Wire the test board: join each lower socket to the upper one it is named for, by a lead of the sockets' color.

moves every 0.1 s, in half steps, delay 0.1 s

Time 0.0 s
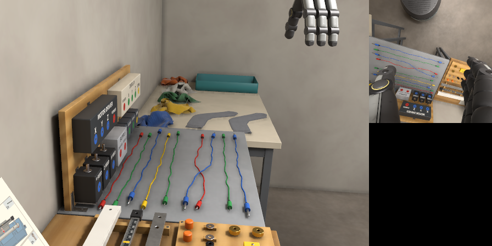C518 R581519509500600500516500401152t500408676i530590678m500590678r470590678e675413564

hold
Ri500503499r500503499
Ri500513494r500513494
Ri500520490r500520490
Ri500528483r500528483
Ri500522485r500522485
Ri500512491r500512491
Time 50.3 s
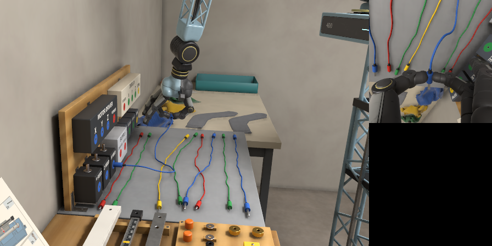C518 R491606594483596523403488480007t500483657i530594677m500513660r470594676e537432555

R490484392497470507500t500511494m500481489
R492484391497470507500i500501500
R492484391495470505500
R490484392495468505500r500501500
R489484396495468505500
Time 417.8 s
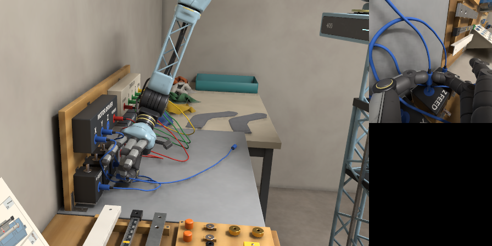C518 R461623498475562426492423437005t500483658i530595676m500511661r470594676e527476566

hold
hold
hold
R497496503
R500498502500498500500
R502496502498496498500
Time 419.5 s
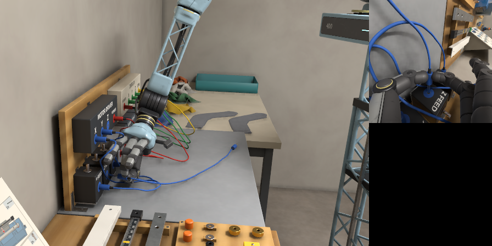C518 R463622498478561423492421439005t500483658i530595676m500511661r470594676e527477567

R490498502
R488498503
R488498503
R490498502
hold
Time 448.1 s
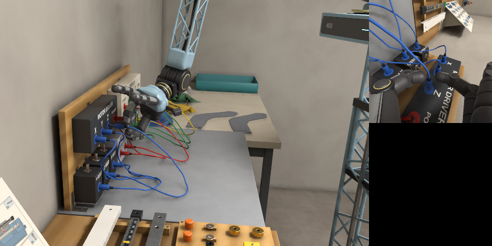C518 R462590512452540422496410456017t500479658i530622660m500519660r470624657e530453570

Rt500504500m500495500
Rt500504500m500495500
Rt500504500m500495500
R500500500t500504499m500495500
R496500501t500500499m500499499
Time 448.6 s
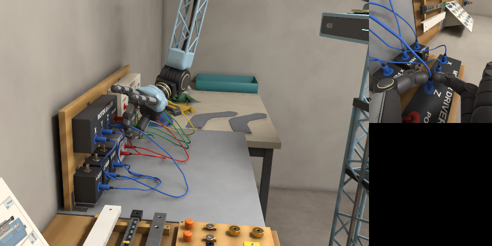C518 R461591512452540422496410456004t500484659i530622660m500512660r470624657e530453570

R490498502t500509494i500501499m500485491r500497503
R486498501t500518488i500498502m500472480r500495505
R484498502t500524483i500494505m500465471r500493506
R480498502t500522484i500492506m500466472r500492506
R482500502t500522485i500491506m500466473r500492506
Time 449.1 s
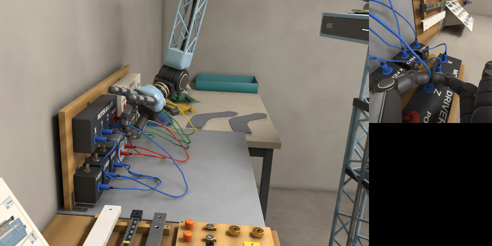C518 R460590512452540422496410456000t500487657i530619662m500509659r470620661e529453570

Ri500493505r500492506
Ri500492505r500492505
Ri500492505r500492505
Rr500492505
R488498503i500495503r500492505
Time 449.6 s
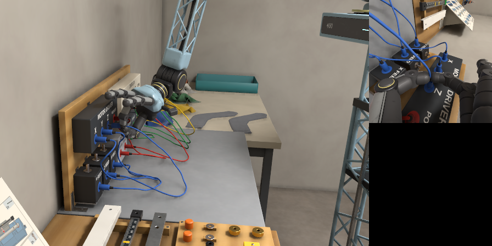C518 R459591512452540422496410456000t500487656i530606671m500509658r470608670e529454570

R484498502i500496502r500492504
R480498502
R476498503
R474498504t500521486i500497501r500496501
hold
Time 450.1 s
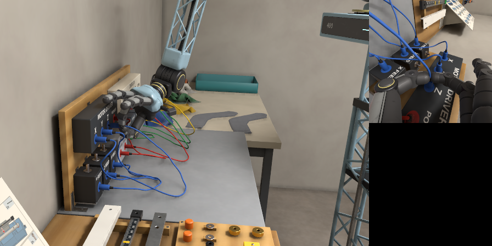C518 R457591512452540422496410456000t500487656i530600674m500509658r470598675e529454570

hold
Ri500497501
hold
hold
R486498503
R482498504
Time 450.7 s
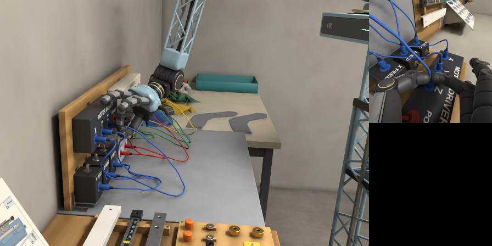C518 R456591512452540422496410456000t500487656i530595676m500509658r470594676e529455570

R480498504
R478496503
hold
hold
R477496505
R474496504
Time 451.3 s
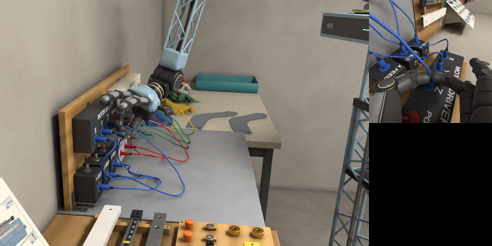C518 R456591512452540422496410456000t500487656i530595676m500509658r470594676e529455570

hold
hold
R488496503m500467475r500501500
R500496500t500514492i500508496m500476484r500508497
R500498498t500500498i500520489m500496496r500519490
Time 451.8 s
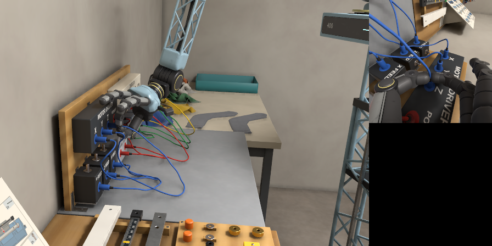C518 R456591512452540422496410456000t500487656i530595676m500509658r470594676e529455570

Rt500490502i500522487m500511501r500523486
R498498500t500488503i500519487m500514502r500519487
Rt500488503i500513490m500515503r500514489
R500498498t500494501i500508493m500507501
R502498500t500499499m500501500
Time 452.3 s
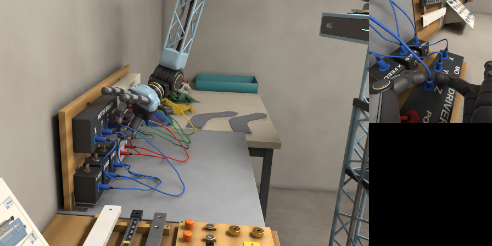C518 R456590512452540422496410456021t500477658i530621660m500521660r470620660e529455570

R514494509
R527490521t500501500i500504496
R540482524504500499500i500505496
R548474522512498497500
R554464521522496497500
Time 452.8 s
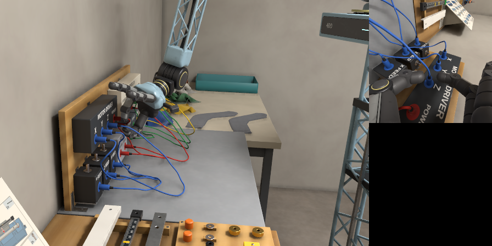C518 R461588515452541422496411455024t500475658i530622660m500523660r470624657e530450571

R558458522530494495500i500501499
R548452524533494493500
R535452527537494492500
R521454528539494491500
R512456528539496491500
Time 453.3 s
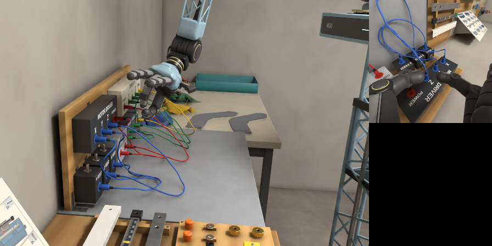C518 R474578522457561434494425434024t500476658i530625657m500523660r470624657e539426563

R507456531539496493500
R503456532539496493500
R497456533539496491500
R493458534539498491500
R489460535537498492500
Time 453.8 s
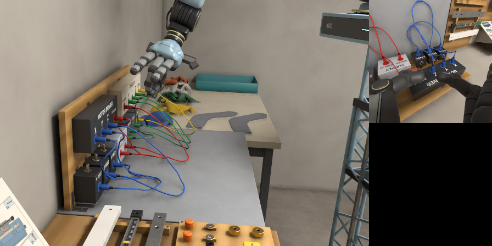C518 R476567531464583457493452413024t500476658i530625657m500522660r470625657e551406552

R484462536535498492500
R476466538535498490500
R470470540535500490500
R466470540535500490500e519524393
R460470542535500490500
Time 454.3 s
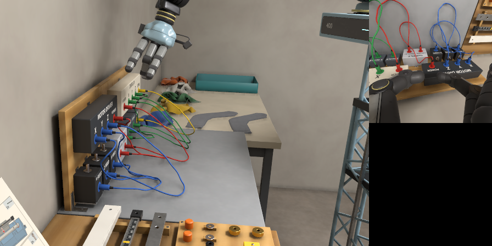C518 R471557542471594484492481402024t500476658i530625657m500522660r470625657e560401534

R464474539529500491500
R480486519
hold
hold
hold
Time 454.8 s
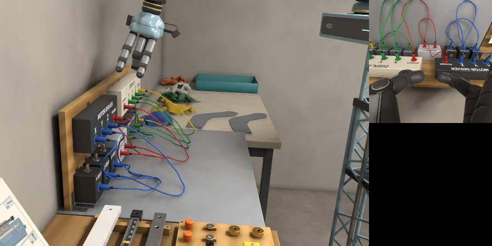C518 R465552549476597501492499400024t500476658i530625657m500522660r470625657e561408518

R517516504514500507500
R534532513527500512500t500503499i500498502m500495498r500498502
R546538514534498515500t500501500i500499500m500499500r500501500
R545540517534496515500t500503499i500499501m500496499r500499501
R544542521535496517500t500507497i500497503m500490496r500495504
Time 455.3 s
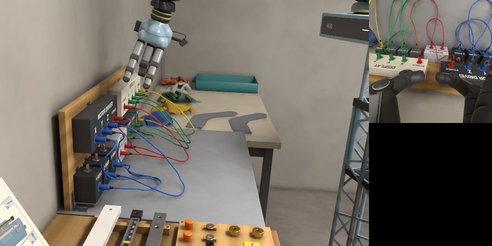C518 R471557551469594515492513401020t500477658i530624657m500520659r470624657e565410508

R540544522535496517500t500499500i500503497m500499500r500499500
R533550521534494515500t500499501m500503502r500505496
R519558522534494513500i500503497r500505496
R499560525527494512500r500505496
R481556523521496510500r500504497
